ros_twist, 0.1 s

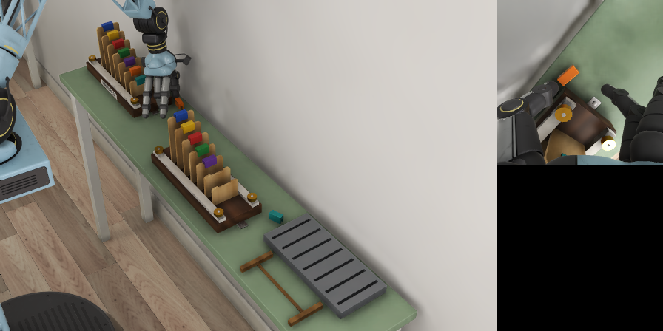R 673 309 36, 6 -19 -98, -73 -68 8, 75, tips 0 -50 175, 30 125 157, 0 48 178, -30 125 157. Base. Camera -60 -1420 1284, 40 66 -63, 86 -51 0

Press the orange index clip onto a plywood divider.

twist: {linear: {x: 0.000, y: 0.000, z: 0.000}, angular: {x: 0.00, y: 0.00, z: 0.00}}
gripper: {position: 0.076}
thumb: {thumb_x: 0.000, thumb_y: 0.000, thumb_z: 0.000}
index: {index_x: 0.000, index_y: 0.000, index_z: 0.000}
middle: {middle_x: 0.000, middle_y: 0.000, middle_z: 0.000}
ring: {ring_x: 0.000, ring_y: 0.000, ring_z: 0.000}
cmd_vel: {linear: {x: 0.000, y: 0.000}, angular: {z: 0.00}}
